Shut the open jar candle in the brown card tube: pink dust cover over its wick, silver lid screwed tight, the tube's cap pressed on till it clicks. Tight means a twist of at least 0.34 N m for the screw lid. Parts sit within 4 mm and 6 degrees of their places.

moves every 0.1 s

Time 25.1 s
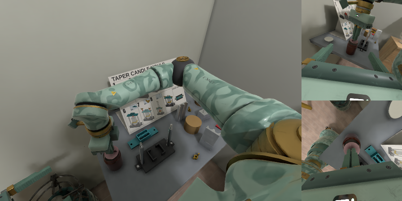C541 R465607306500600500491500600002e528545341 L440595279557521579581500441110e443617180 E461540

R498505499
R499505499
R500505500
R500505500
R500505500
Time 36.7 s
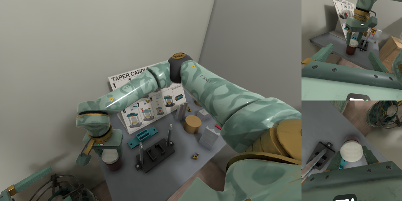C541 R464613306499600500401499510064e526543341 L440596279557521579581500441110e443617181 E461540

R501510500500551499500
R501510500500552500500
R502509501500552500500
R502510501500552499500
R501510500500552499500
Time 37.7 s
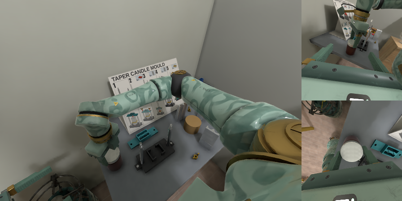C541 R464614306499600500540500592064e528557340 L440595279557521579581500441110e443617181 E461540

R501510500500552499500
R501510500500552499500
R501510500500552499500
R501510500500552499500
R501510500500552499500
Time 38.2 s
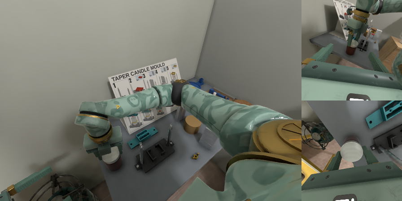C541 R464614306499600500595501531064e529565338 L440595279557521579581500441110e443617181 E461540

R501510500500550499500
R501510500500541499500
R501510499500530499500
R501510499500517499500
hold
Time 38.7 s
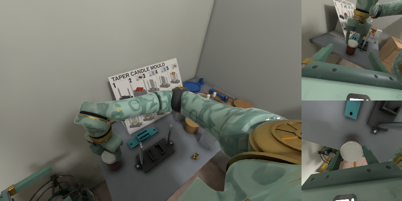C541 R464614306499600500591501459064e529570336 L440595279557521579581500441110e443617181 E461540

hold
R502508500500495499500 L501500502
R501506500500487499500e501491504 L502501504
R501501500499476499500e499478508 L504502507
R501497501500467499500 L506502509
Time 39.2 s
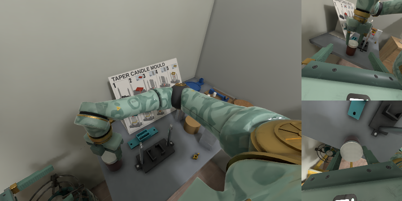C541 R464614306499600500595501470064e529566338 L441596280557521579581500442110e443618182 E461540

R501492501500463500500 L507502510
R500487500500463500500 L507502509
R500485500500463500500 L507502509
R500486501500463500500 L507502509
R499486502499463501500 L507503509
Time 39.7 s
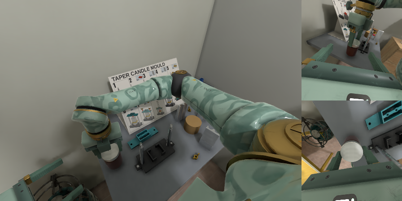C541 R465609306500600500590500543064e528555340 L445597285557521579581500441110e445618185 E461540

R499486502500463500500 L507503509
R499487503500463500500 L507503509
R499488503500463500500 L507502509
R500487504500463500500 L507502509
R499487504500463501500 L507503509e507501508
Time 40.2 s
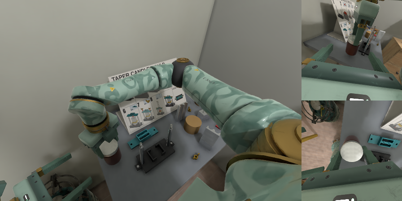C541 R464602308500600500542500591064e528545341 L448598291557521579581500441110e446618188 E461540

R499488504499463501500 L507503509
R499489504500463500500 L507502509
R499488504500463500500 L507502509
R498488504500463500500 L507502509
R499488504500466500500 L507502509
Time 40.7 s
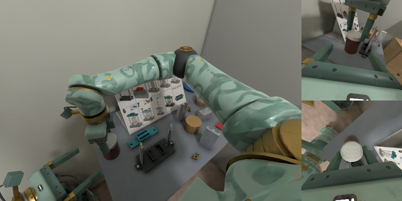C541 R463597310500600500475500597064e528537342 L452600296557521579581500441110e449619193 E461540

R499490504500469500500 L506502508
R499492503500477500500 L504502505
R500494501500486500500 L502501503
R500497500500494500500 L501500501
hold
